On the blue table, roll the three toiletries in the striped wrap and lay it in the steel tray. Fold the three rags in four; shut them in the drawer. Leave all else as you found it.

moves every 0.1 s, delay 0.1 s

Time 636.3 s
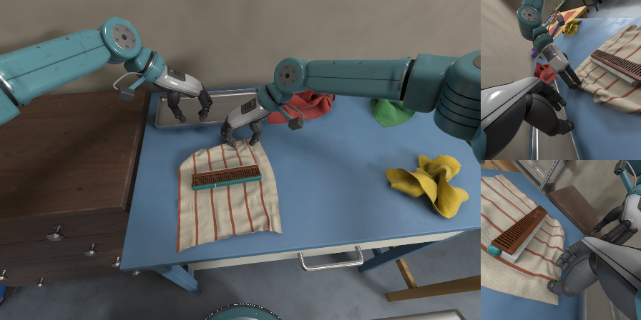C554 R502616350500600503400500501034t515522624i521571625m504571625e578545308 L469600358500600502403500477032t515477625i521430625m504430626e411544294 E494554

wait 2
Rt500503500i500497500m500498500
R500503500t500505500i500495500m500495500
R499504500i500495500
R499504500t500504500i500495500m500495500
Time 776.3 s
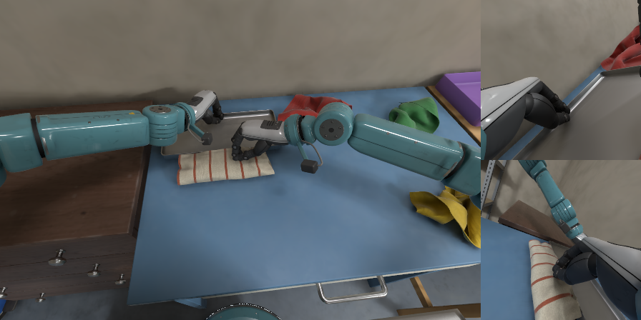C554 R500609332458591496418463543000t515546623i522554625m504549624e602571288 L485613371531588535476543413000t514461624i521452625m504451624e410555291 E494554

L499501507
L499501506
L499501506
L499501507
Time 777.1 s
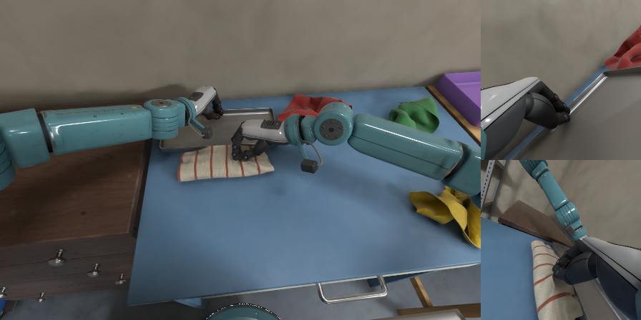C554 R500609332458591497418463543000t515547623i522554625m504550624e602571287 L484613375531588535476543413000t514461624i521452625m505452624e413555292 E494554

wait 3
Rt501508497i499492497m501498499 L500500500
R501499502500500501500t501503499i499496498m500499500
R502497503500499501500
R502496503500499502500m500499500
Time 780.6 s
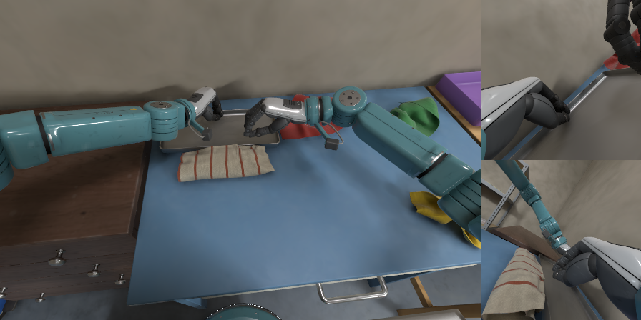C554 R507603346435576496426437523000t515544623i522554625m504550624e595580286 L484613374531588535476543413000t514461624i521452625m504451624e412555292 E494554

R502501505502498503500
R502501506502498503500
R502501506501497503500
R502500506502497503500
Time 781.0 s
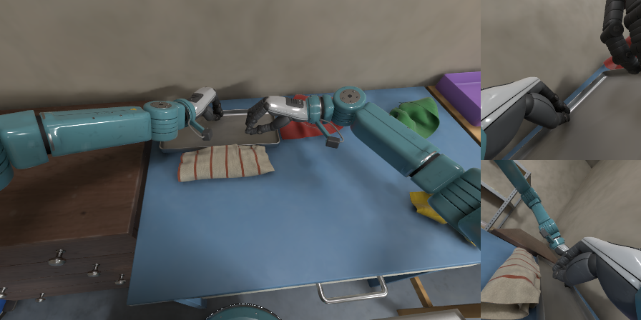C554 R508603348432573496428433518000t515545623i522555625m504550624e592581287 L484613374531588535476543413000t514461624i521452625m504451624e412555292 E494554

R502500505502498503500
R502501505502498503500
R503501506501498502500
R502500506501498503500
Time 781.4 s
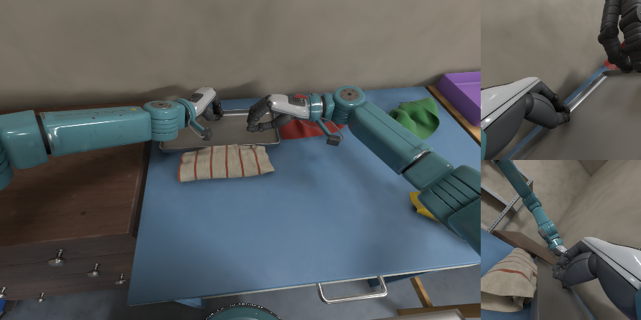C554 R509603351429570495430430514000t515545623i522555625m504550624e589582289 L484613374531588535476543413000t514461624i521452625m504451624e412555292 E494554

R502500506502498503500
R502501506502498503500
R502501506502498503500
R502501506502498503500
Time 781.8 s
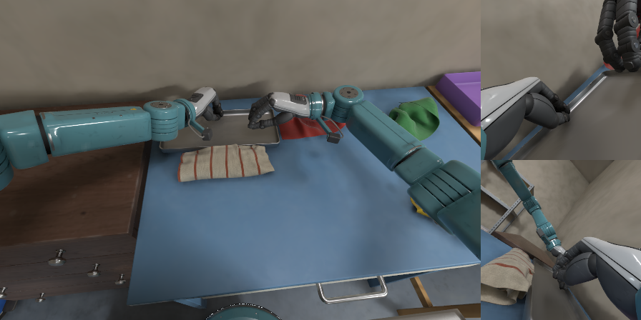C554 R510603353426567494433427510000t515545623i522555625m504550624e585581291 L484613374531588535476543413000t514461624i521452625m504451624e412555292 E494554

R502501505501497503500
R503501505501497502500
R502501506502498502500
R502501506502498503500
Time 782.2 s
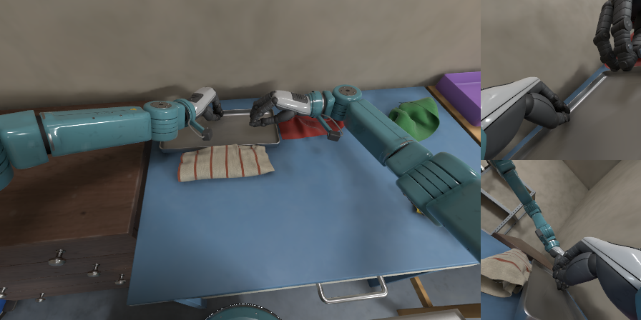C554 R511603356423564493436424506000t515545623i522555625m504550624e580580294 L484613374531588535476543413000t514461624i521452625m504451624e412555292 E494554

R502500505502498503500
hold
hold
hold
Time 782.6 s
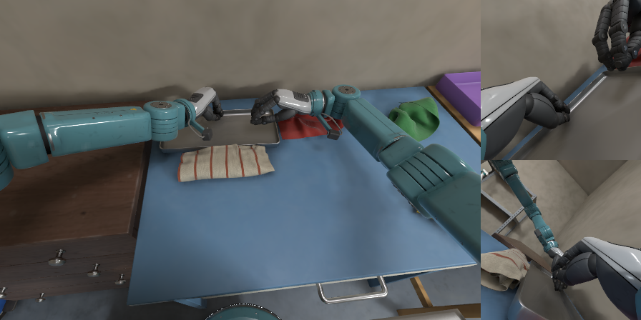C554 R511603357422562493438422503000t515545623i522555625m504550624e576578296 L484613374531588535476543413000t514461624i521452625m504451624e412555292 E494554

R501500499t500499500i500499500m500501501 L499500500
R501500497500500499500t500491501i500506500m500509501 L499499498499501501500
R502500496501499498500t500482501i500513500m500517502 L498498497498502501500
R502500495501499498500t500481501i500514500m500514500 L498498497499503501500
R502500494501499498500t500487500m500511500 L498498497499502501500
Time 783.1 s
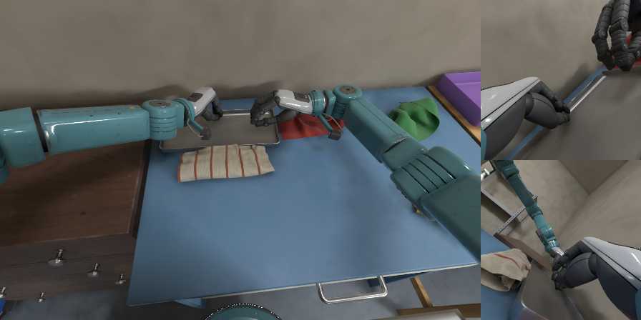C554 R512603356423563493437422502008t515537624i522560625m504558626e578578296 L484613373531589534474542413000t514461624i521452625m504451625e412553292 E494554

R502500494501500498500t500495500 L498498497499502501500
R502499494501500498500 L498498497498502501500
R502500495500499498500 L498498497498502501500
R502500495500499498500i499500500 L498498496499502501500
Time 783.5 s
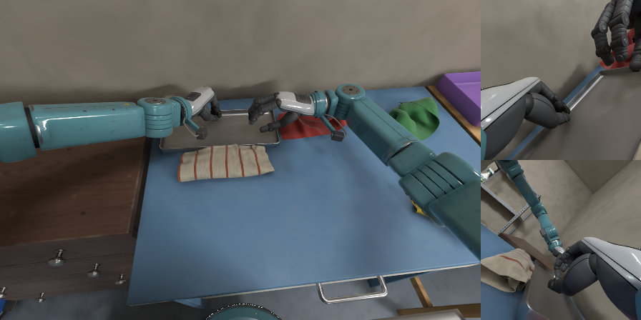C554 R513603354425565493435424501030t515525624i522570626m504569626e582580293 L483612372531590531471540413000t514461624i521452625m504451625e410550292 E494554

R502499494501499498500 L498499496499502502500
R502500494501499498500 L498498497499502502500
R503500495501499498500 L499498497499502501500
R502500495501500498500 L498498497498502501500
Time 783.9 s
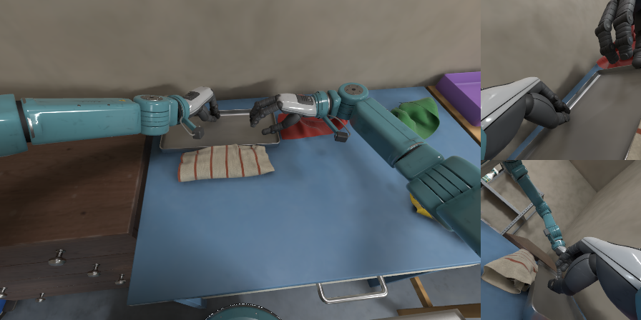C554 R514603351427568493432427499030t515525625i521570626m504569626e585580292 L482611370529591529467538414000t514461624i521452625m504451625e410547292 E494554

R501500495501500498500e509498497 L498499496498503501500
R501501495500500498500 L498499495499503501500t500497499
R501500496500500498500 L497499495499503501500
R501501495500499498500 L496499495498503501500
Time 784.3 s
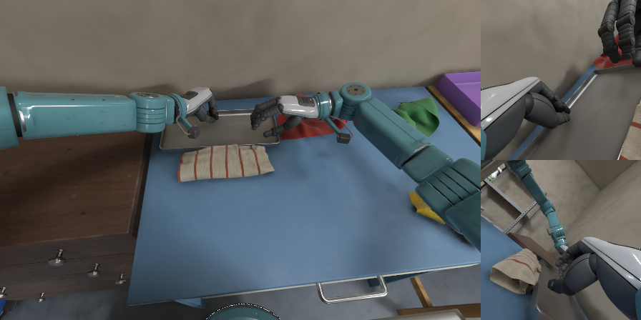C554 R514603349429570494430429498030t515525625i521570626m504569626e588580291 L481611369529592526464536414000t514461624i521452625m504451625e409544292 E494554

R501501495 L497499496498503501500
R501501496501500499500 L497499496499503501500
R501501496501500498500 L497499495499503501500
R501501496 L497499495498503501500
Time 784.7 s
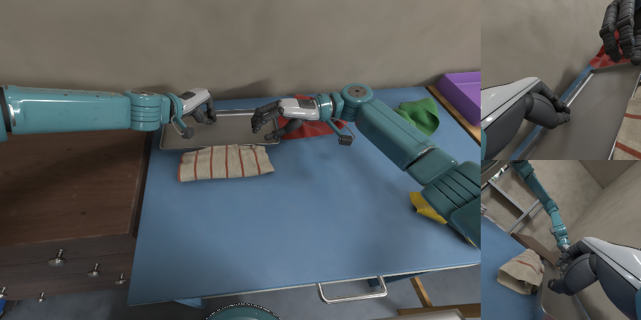C554 R515604347430572493428430497030t515525625i521570626m504569626e590580289 L480611367529593523459534415000t514461624i521452625m504451625e408541292 E494554

R501501497500500498500 L497500495498504501500
R501501498 L498500496499504501500
R500501497500500499500 L497500496499503501500
R500502497500500499500 L497500495498503501500
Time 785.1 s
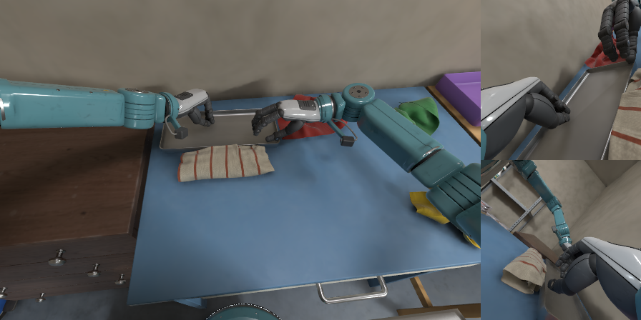C554 R515604346433574494426432497030t515525625i521570626m504569626e591580288 L479610365529594520454531417000t514461624i521452625m504451625e407538292 E494554

R500502497500500498500 L497500495498503501500
R500501497 L497500495499503501500
R500501497500500499500 L497500496499503501500
R500502497500500499500 L497500495498503501500
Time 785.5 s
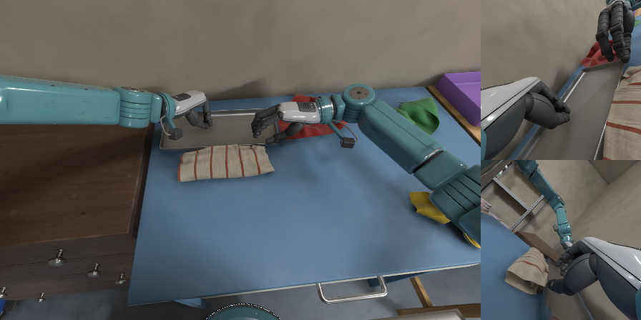C554 R515605345434575494425434497030t515525625i521570626m504569626e593580288 L477610362528595516450529418000t514461624i521452625m504451625e407535292 E494554

R500502497500500498500 L497500495498503501500
R500501497 L497500495499504501500
R500501497500500499500 L497500495499504501500
R501502497500500499500 L497500496498503502500
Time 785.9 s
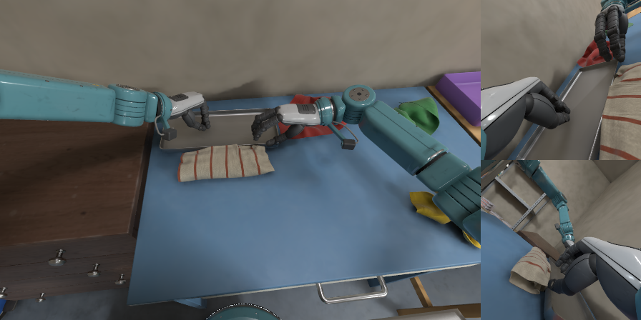C554 R515606343436576494424435497030t515525625i521570626m504569626e594580287 L476610360527595513446527420000t514461624i521452625m504451625e407532292 E494554

R501501497501500498500 L498499496498503501500
R500501497 L497500495499503501500
R500502497500500498500 L496500495499503501500
R500503497 L497501496498503501500t501496499
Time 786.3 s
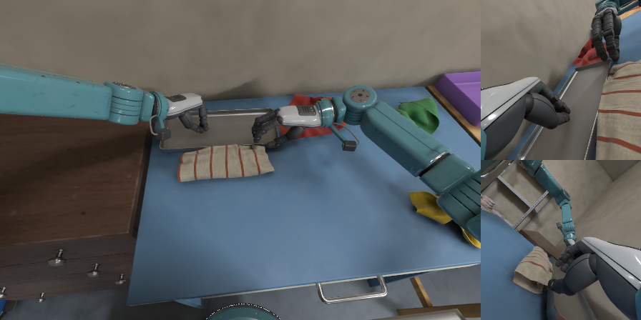C554 R515606342437578495422437497030t515525625i521570626m504569626e595580286 L475610358526596510442524422000t514461624i521452625m504451625e408529292 E494554

R500504498 L498501496498504501500
R500505498500500499500 L498502496498503501500
R499506499 L497502497498502500500
R499506500 L499503498499502500500
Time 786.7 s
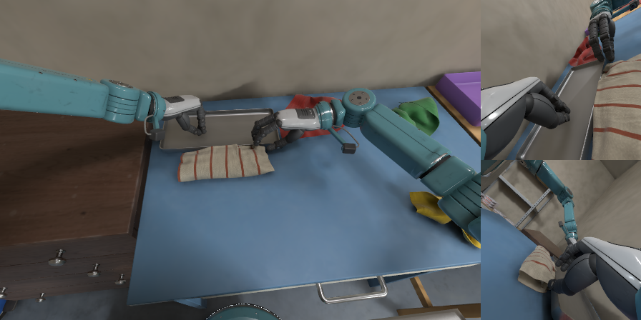C554 R516608341439579494421438497030t515525625i521570626m504569626e595581285 L474611356525597506438521425000t514461624i521451625m504451625e409526292 E494554

R500506500 L499503499499502500500
R500506500 L499503499499502500500
R500506500 L499502500499501500500
R499505500 L500503499499501500500
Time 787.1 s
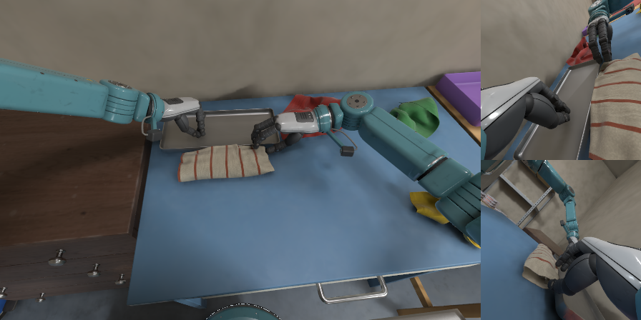C554 R515611341439579494421439497030t515525625i521570626m504569626e595581285 L473612355526597504436520426000t514461624i521451625m504450625e410527293 E494554

R500504500 L500502499499501500500
L500501500499501500500
hold
hold
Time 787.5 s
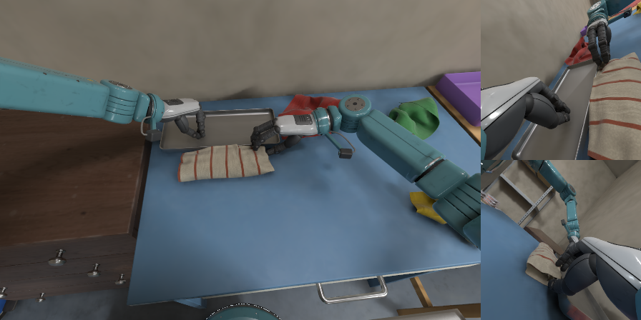C554 R515612341439579494421439497030t515525625i521570626m504569626e594582285 L473613355526597502435519427000t514461624i521451625m504450625e411527293 E494554

Lt500497499
hold
R499500500 L500501499
R498500500
R497500500 L500502500
R496500500 L500503500
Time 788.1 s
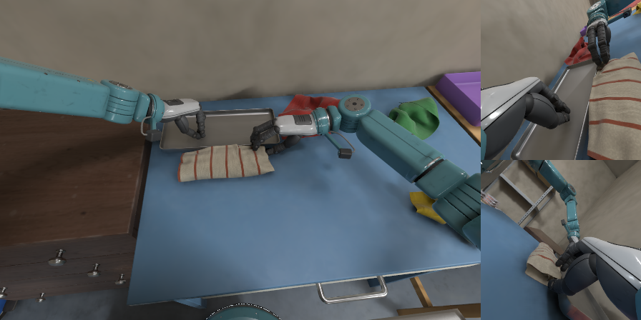C554 R515612341439579494421439497030t515525625i521570626m504569626e594582285 L473613355526597502435519427000t514461624i521452625m504450625e411527293 E494554

R495500500 L500504500
R495500499 L500503500
R496500499 L500503500
R496500499 L500503500501500500500
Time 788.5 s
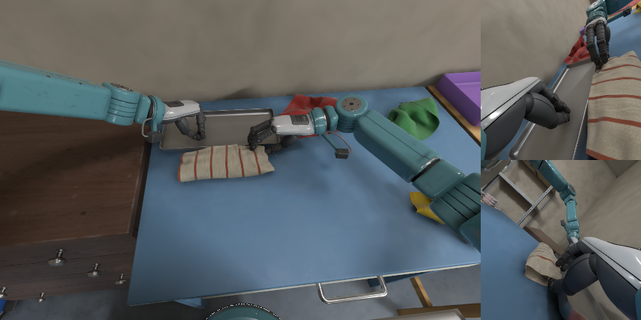C554 R513612341439579494421439497030t515525625i521570626m504569626e593582285 L473614355526597502435519427000t514461624i521452625m504450625e411528293 E494554

R496500500 L499504500t501495499i500500499m500501500
R495500500 L500505500t501491497i500503498m500502499
R500500500 L500500500t501490497
Li499503498
